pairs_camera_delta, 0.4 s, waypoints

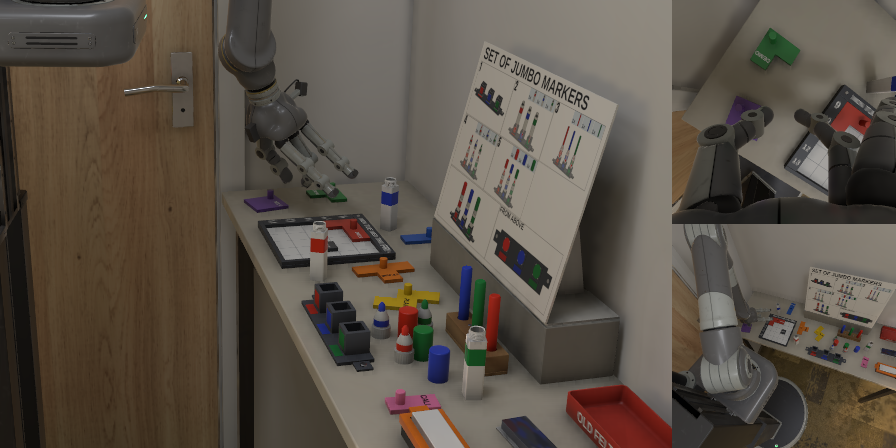R -78 -93 2011, 28 77 57, 74 20 -64, 28, tips 0 -27 176, 30 122 159, 0 24 178, -30 124 157. Base. Camera 691, 3 -94 -35

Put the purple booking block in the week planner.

position x=-30 y=-12 z=+31 rotation rx=+0.0 ry=-23.5 rz=-7.8 grip=-1 thumb thumb_x=+0 thumb_y=+0 thumb_z=+0 index index_x=+0 index_y=+3 index_z=-3 middle middle_x=+0 middle_y=+0 middle_z=+0 ring ring_x=+0 ring_y=+0 ring_z=+0 | base forward=+0 left=+0 turn_left=+0.0
